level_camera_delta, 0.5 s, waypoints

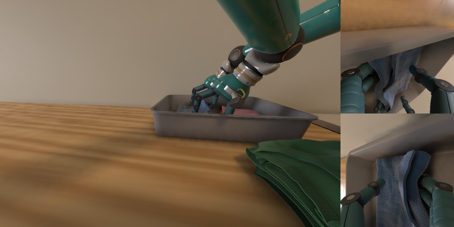R 133 123 548, -45 79 42, 84 53 -9, 47, tips 0 -32 146, 12 32 147, -12 31 147. L 111 123 370, -46 78 42, -84 -54 10, 47, tips 0 32 145, 12 -32 147, -12 -31 147. Base. Head -9 17. Camera 179, 0 30 95, 100 0 0

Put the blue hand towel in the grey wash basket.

R508411489496500468499t500500500i500500500 L507412490495499468499i500500500m500500500 B500500500 E500500
